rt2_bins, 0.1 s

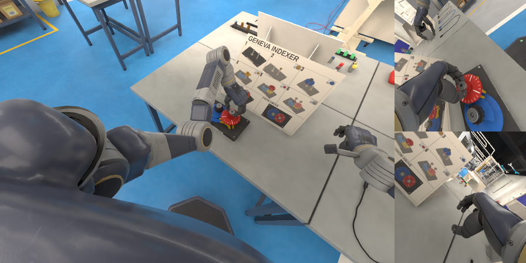R 550 -328 136, 34 -9 -94, 94 2 34, 43, tips 15 18 124, 24 76 125, 6 76 125, -10 40 66, -22 39 60. L 551 72 95, 0 1 -100, 20 98 1, 21, tips 14 -28 124, 24 -64 125, 6 -64 125, -10 -43 56, -22 -42 51. Camera 95 28 661, 45 22 -87, 43 -90 0

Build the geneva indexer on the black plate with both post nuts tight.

0 128 128 128 128 128 128 140 128 128 128 128 128 128 128 128 128 128 128 128 128 128 128 128 128 128 128 128 111 239 128 128 128 128 128 128 128 127 129 128 128 128 128 128 128
